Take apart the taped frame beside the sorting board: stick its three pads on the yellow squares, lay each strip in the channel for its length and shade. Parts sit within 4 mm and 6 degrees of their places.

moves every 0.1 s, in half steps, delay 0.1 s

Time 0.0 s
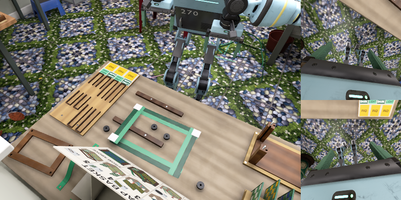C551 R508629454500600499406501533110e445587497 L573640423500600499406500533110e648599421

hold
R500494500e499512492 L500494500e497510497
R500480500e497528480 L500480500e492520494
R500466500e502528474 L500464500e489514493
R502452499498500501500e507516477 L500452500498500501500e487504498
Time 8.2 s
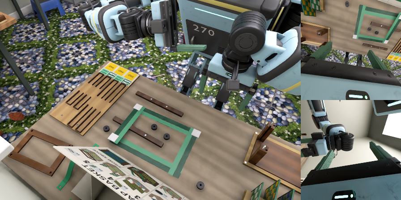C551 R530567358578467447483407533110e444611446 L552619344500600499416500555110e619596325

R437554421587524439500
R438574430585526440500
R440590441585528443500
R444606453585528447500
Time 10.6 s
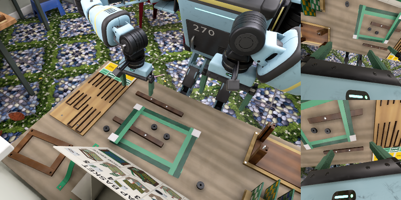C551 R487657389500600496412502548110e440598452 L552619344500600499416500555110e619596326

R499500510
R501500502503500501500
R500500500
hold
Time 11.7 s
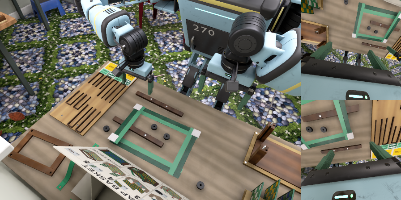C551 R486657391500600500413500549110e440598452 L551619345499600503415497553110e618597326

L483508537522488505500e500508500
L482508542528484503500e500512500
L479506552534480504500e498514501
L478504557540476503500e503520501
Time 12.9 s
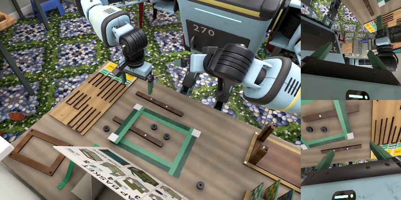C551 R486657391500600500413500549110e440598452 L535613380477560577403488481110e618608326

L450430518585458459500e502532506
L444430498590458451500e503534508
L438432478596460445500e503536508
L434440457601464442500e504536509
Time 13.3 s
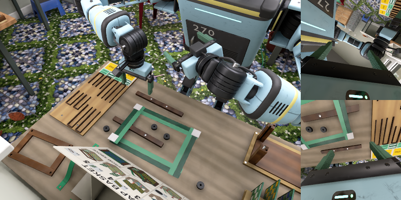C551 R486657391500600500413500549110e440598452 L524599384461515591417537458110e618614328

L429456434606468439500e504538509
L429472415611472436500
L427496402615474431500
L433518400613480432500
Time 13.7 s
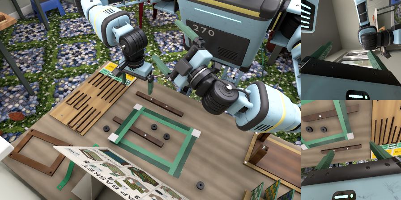C551 R486657391500600500413500549110e440599452 L509589372436473572455589494110e618622330

L448530427605490434500
L465526472591502439500
L483514518576510444500
L494514542570514446500
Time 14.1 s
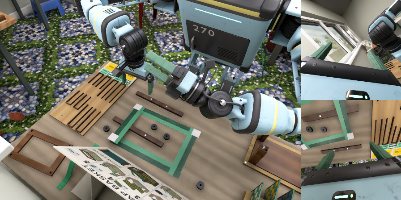C551 R486657391500600500413500549110e440598452 L497593357415467541498579561110e620625331

L492522539567508442500
L480534513565496439500
L473546484561484439500
L473558470555476441500
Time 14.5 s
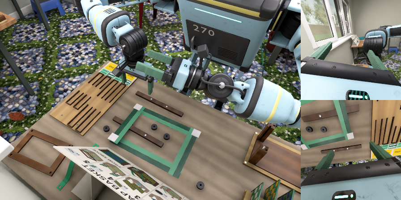C551 R486657391500600500413500549110e440598452 L495598363406486531526533591110e620615328

L480566470547474441500
L492568477543474441500
L505572482541472442500e483460496
L519574485539472442500e486462497
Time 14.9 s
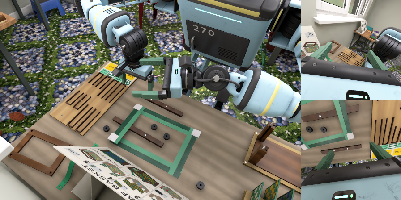C551 R486657391500600500413500549110e440598452 L490611357403520514512487598110e617608327

L530572490534472442500e484466498
L538568497530472443500e483468499
L549560502526472445500e486468500
L557556504523474447500e488468500
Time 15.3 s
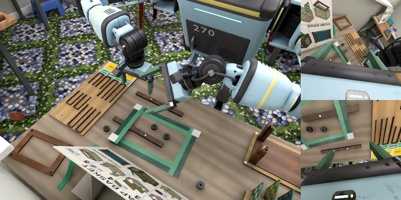C551 R486657391500600500413500549110e440598452 L496627355417556505479462590110e614601326

L561550506520476449500e487470501
L563540505516476451500e485472503
L564532506513478454500e489474502
L565526508510480456500e488474503
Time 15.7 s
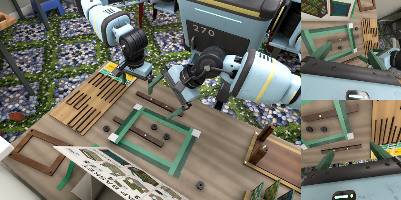C551 R486657391500600500413500549110e440598452 L509637356443582502448463577110e611595326

L565520508507480460500
L561514506507482462500
L558508505503484465500
L551504505501486468500
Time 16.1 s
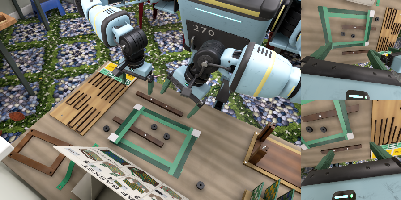C551 R486657391500600500413500549110e440598452 L523642357470595501428477565110e610591327

L547502506501488473500
L540498503502490477500
L533498503501492480500
L527498501499494484500
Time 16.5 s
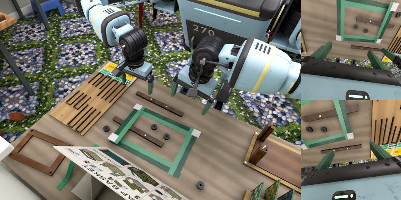C551 R486657391500600500413500549110e440598452 L533642358490600500419492558110e609588327

L520498501500496488500
L513498501500498493500
hold
L503500501
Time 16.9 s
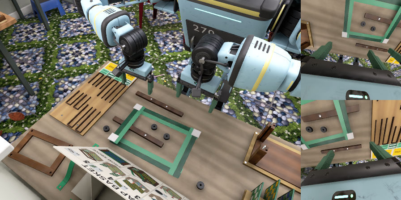C551 R486657391500600500413500549110e440598452 L538642359499600500417499555110e608586327

hold
hold
hold
R500526500498500501460 L491524487505500497460
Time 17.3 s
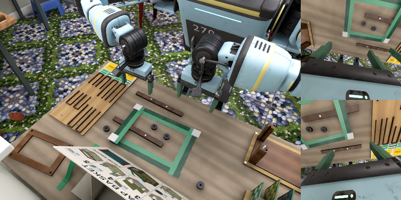C551 R486657391500600500413500549110e440598452 L538642359500600500417500555110e608586327

R500552500495500503460 L485550474507498493460
R499568498494500502460e500528504 L477578460512498490460e479542501
R499568498492500503460e502526503 L472590454515500490460e474550505
R500570500493500504463 L473598451515500490460e469558508
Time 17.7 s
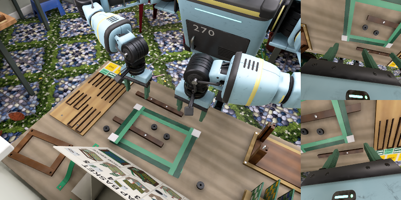C551 R486668391498600497413500549070e440602453 L535654352505600507416501554066e606592328

R502568499493500504500 L473594451515500490472e461556513
R502564499494502502500 L478576459512500492500
R499552498494502502500 L485552474508500495500
R500532500 L492528488
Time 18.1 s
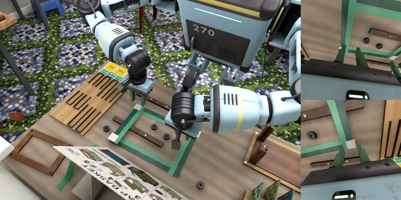C551 R486682390496600493413500550040e441609453 L530672343512598517416501554031e599603330

hold
L500500500
hold
hold
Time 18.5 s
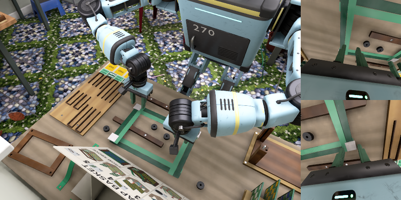C551 R486684390495600491413500550040e442612453 L529674342513598518416501554031e597606331

hold
hold
hold
L498500501
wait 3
R500502500
R500506500
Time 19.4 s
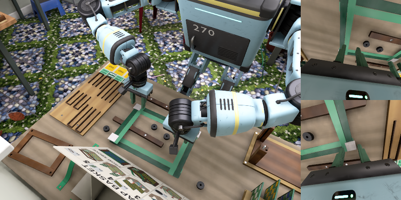C551 R486684390495600491413500550040e442611453 L529674342513598518416501554031e597606331

R499508498
R499508498
R499508498
R499508498
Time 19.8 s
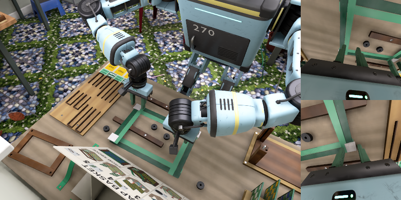C551 R486686390495600491413500550040e442612453 L529674342513598518416501554031e597606331

R500510500
R500510500
R500508500
hold
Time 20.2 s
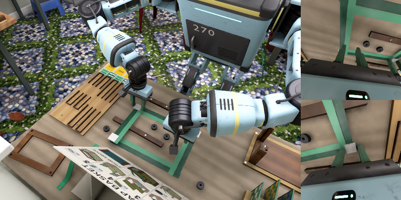C551 R486688390495600491413500550040e442613453 L529674342513598518416501554031e597606331

R500500500
hold
hold
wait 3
R500502500498498501500
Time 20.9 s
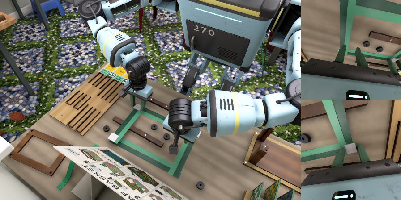C551 R486688390496600491413500550040e442613453 L529674342513598518416501554031e597606331

R499502498498498501497
R499502498498500501496
R499502498500500500497
hold
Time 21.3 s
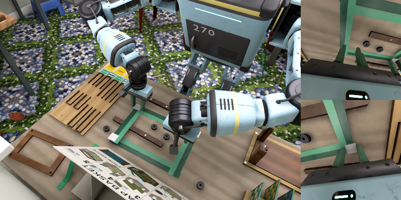C551 R486688390495599490413500549034e442613453 L529674342513598518416501554031e597606331

R498502501500500500497
hold
R500502500501500502497
R500502500
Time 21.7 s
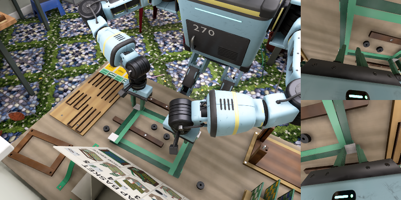C551 R486688390495599490413501549032e442613453 L529674342513598518416501554031e597606331

hold
hold
hold
hold
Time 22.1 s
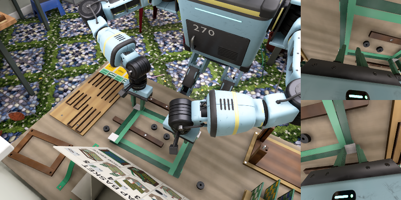C551 R486688390495599491413500549031e442613453 L529674342513598518416501554031e597606331

hold
hold
hold
hold
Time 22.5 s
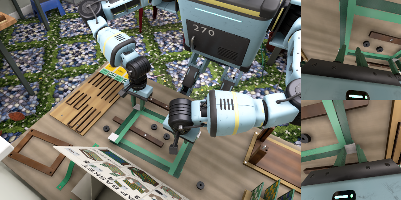C551 R486688390495599491413500549031e442613453 L529674342513598518416501554031e597606331

hold
hold
hold
hold
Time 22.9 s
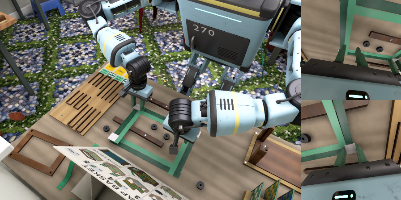C551 R486688390495599491413500549031e442613453 L529674342513598518416501554031e597606331

hold
R500478500502500499500
R504454502503500498500
R523448502
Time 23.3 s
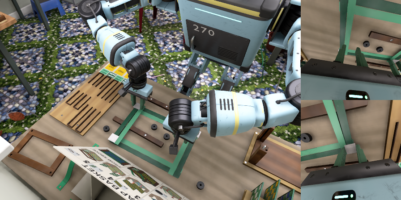C551 R486685390495600492413500549031e442613453 L529674342513598518416501554031e597606331

R545458507502502499500
R566476510502504499500
R579492511502506499500e521508451
R586502511502506499500e527510442
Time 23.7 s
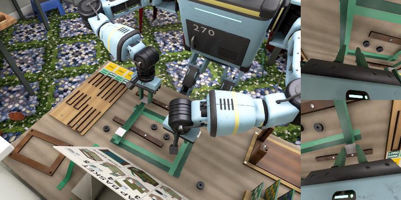C551 R497677391496600493414500551031e443610449 L529674342513598518416501554031e597606331

R581504512500506500500e531518444
R563512509500506500500e528524458
R543522508e522524471
R521516503
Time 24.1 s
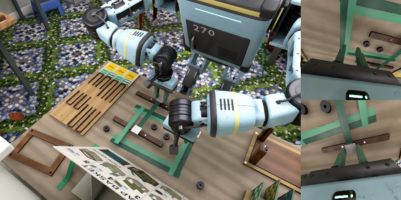C551 R512679393496600493416500555031e449614438 L529674342513598518416501554031e597606331

hold
hold
hold
R501510497505500497500
R501520497510500493500
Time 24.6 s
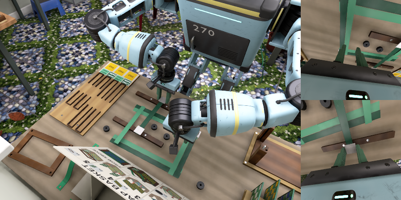C551 R514681394496600493416500555031e450616436 L529674342513598518416501554031e597606331

R499524498510500493500
R499522498
R500514500
hold
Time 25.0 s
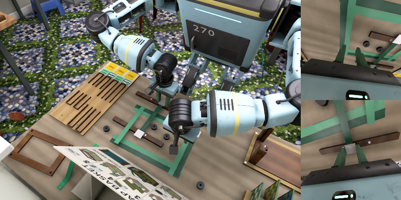C551 R514685393500600499416500555031e451618436 L529674342513598518416501554031e597606331

hold
L472504516
L442508532
L412512548
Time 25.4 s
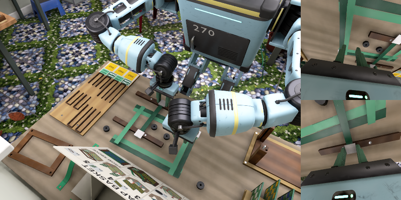C551 R514686393500600499416500555031e451618436 L527674343513598518416501554031e595606332

L394514557e395510563
L385514562e392510579
L392516558e397514591
L421528544e423518580
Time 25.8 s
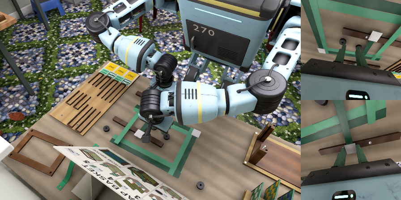C551 R514686393500600499416500555031e451618436 L506677354513597518416501554031e574609345

L452532526
L480524510
hold
L499500498
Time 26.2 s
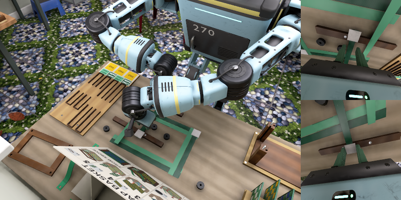C551 R514686393500600499416500555031e451618436 L494682361513597518416501554031e561613358

hold
L499502498
L501510497
L501520497498500501500
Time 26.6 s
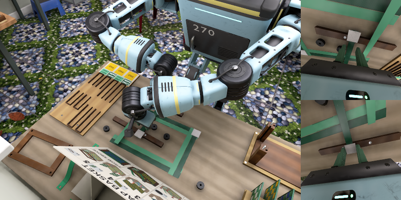C551 R514686393500600499416500555031e451618436 L494683361513598518416501554031e562613358

L499522498
L499518498
hold
L500504500
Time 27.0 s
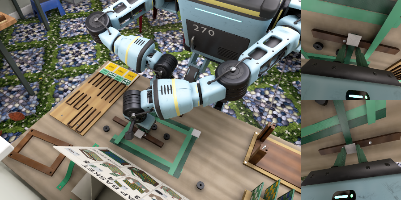C551 R514686393500600499416500555031e451618436 L494687360512598517416501554031e561615359

L500500500500500500484
hold
hold
hold
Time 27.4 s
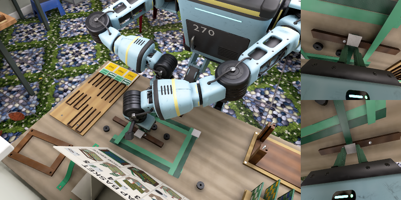C551 R514686393500600499416500555031e451618436 L494687360512598517416501554018e561615359

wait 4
L499502498
hold
hold
R500492500
R498482501
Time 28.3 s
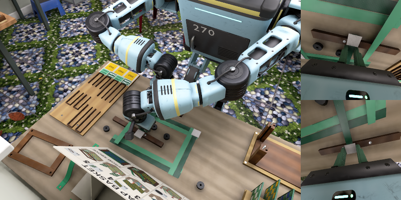C551 R514685393500600499416500555031e451618436 L494687360512598517416501554018e561615360

R498478501
R499478498
R499476498
R499476498
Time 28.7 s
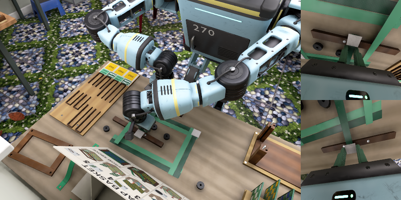C551 R513681393500600499416500555031e450616436 L494687360512598517416501554019e561615359

R499474498
R499474498
R499474498
R499476498
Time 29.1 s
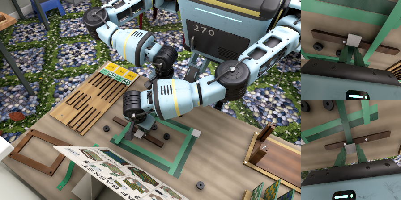C551 R513675393500600499416500555031e450614436 L494687360512598517416501554018e561615359

R500486500
hold
R500500500
hold
R497500502 L502500499500500500512
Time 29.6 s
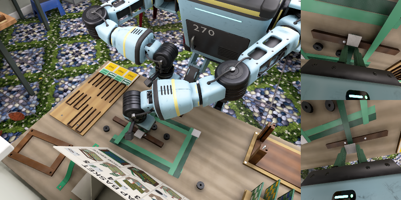C551 R513673393500600499416500555031e449612436 L494687360512598517416501554018e561615359

R478502521e483488525
R454504544e467488559 L500500500
R433506565e455490593
R420508578e454490618 L499496503
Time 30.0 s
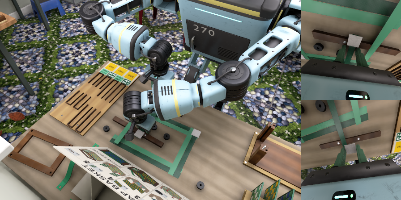C551 R507673399500600499416500555031e446610442 L494687360512598517416501554030e561615359

R414510584500498500500e459486636 L502472503498500501500
R417508582e473480634 L504448507495500503500
R435506566 L513458520488500508500
R450504549 L524482537483500511500
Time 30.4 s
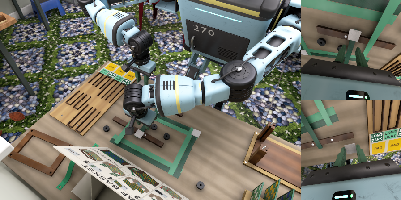C551 R489675416500600499416501554031e438607469 L494680361510598514416501554030e563612356

R458504539 L528494544482500512500
R460504538 L528496544480500513500e523474473
R452506548 L535498554476500515500
R441506557 L542500566470500520500
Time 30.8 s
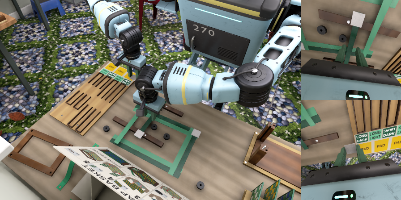C551 R480676425500600499416500554031e437605486 L500679371500600499416501554030e570607347

R433508565 L545504569468500521500
R424508573 L535516554476500515500
R416508580 L523528535485500510500
R415508581 L511520517
